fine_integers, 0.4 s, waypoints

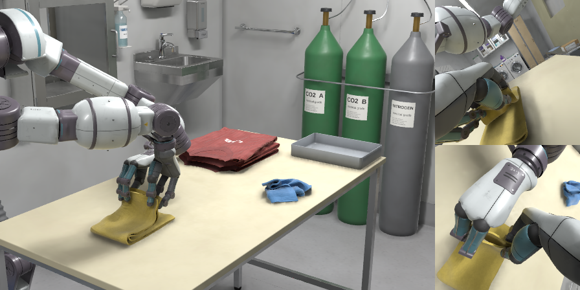R 739 140 71, 4 -52 -86, -6 85 -52, 2, tips 21 35 153, 30 57 153, 6 59 154. L 645 126 69, 4 -51 -86, -6 86 -51, 3, tips 22 -59 151, 30 -81 155, 6 -84 154. Base. Camera 1885 -1125 764, -56 77 -29, 81 59 0
73859,14039,7058,-1101,30073,-8365,247,2137,3501,15347,3026,5672,15289,619,5904,15382,64516,12613,6870,-1062,30076,-8256,347,2161,-5890,15098,3032,-8122,15452,555,-8432,15351,0,0,0

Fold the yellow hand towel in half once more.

73785,15841,5058,-1076,29663,-9628,0,2253,5403,14812,2921,4951,14996,650,5509,15186,64442,14414,4870,-1019,29623,-9519,0,2301,-6796,14766,2982,-6971,15111,563,-8213,15275,1,-38,-3
